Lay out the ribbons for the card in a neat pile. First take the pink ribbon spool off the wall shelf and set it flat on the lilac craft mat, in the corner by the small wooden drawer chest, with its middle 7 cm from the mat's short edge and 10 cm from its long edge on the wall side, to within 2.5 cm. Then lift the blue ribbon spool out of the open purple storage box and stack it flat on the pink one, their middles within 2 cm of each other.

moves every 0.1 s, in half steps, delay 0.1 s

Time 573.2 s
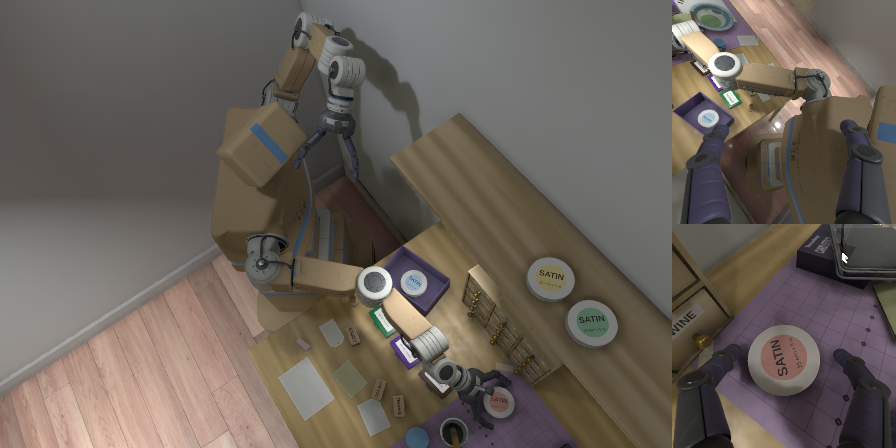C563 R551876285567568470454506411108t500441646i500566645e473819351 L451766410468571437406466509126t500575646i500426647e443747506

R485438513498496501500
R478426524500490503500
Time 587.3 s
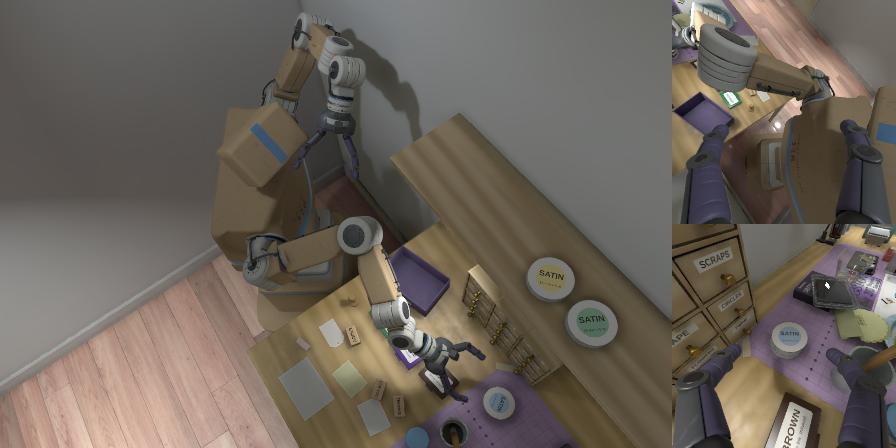C563 R533849297572558461454498411100t500442646i500558646e468782373 L451766410468571437406466509126t500575646i500426647e443748506

hold
hold
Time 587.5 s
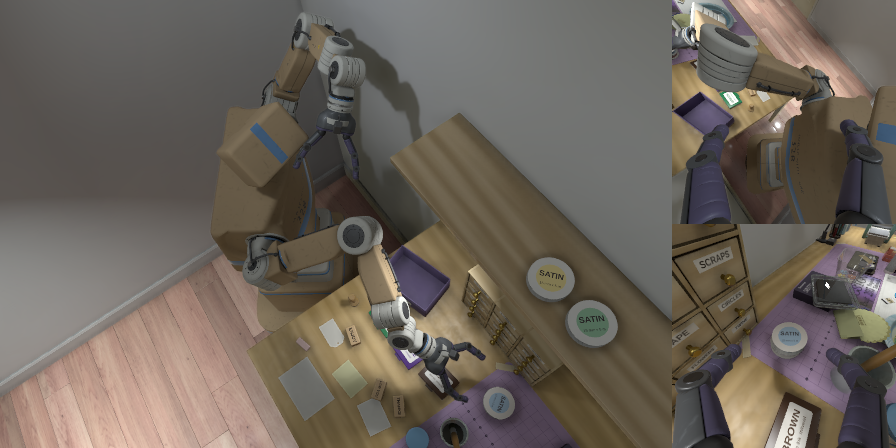C563 R533849297572558461454498411100t500442646i500558646e468782373 L451766410468571437406466509126t500575646i500426647e443748506

hold
hold
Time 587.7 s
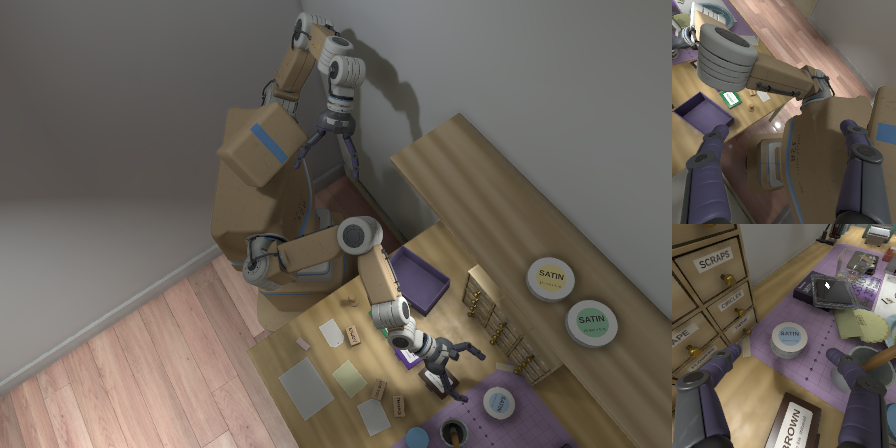C563 R533849297572558461454498411100t500442646i500558646e468782373 L451766410468571437406466509126t500575646i500426647e443748506

done
